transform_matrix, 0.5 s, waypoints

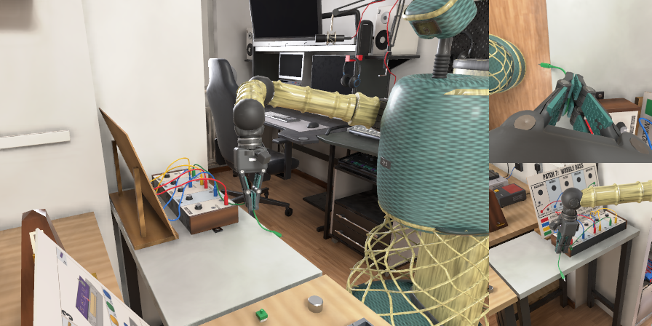R 697 195 82, 1 21 -98, 100 4 2, 2. Base. Camera 846 1029 471, -15 -94 -31, -99 16 -1
matrix: -0.045 0.999 0.007 0.697 0.977 0.042 0.208 0.195 0.207 0.017 -0.978 0.082; gripper: 0.002
base: 0.000 0.000 0.000

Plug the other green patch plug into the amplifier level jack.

matrix: 0.318 0.947 0.046 0.714 0.936 -0.321 0.142 0.215 0.150 -0.002 -0.989 0.092; gripper: 0.001
